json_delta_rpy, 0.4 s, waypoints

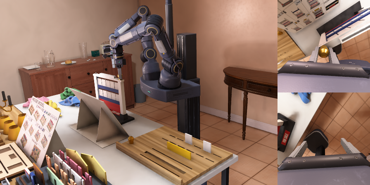R 270 -412 297, 0 0 -100, -52 -85 0, 110. L 381 79 314, 0 1 -100, -26 -97 0, 31. Base. Camera 865 1778 737, -32 -90 -29, -93 35 -7

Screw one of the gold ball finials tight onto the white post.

{"right": {"position": {"x": -0.3, "y": 0.0, "z": 0.1}, "rotation": {"roll": 0.0, "pitch": -0.1, "yaw": 0.0}}, "left": {"position": {"x": 0.1, "y": 0.2, "z": -0.3}, "rotation": {"roll": 0.0, "pitch": 0.1, "yaw": -51.8}, "grip": 0.27}, "base": {"forward": -0.2, "left": 0.0, "turn_left": 0.0}}
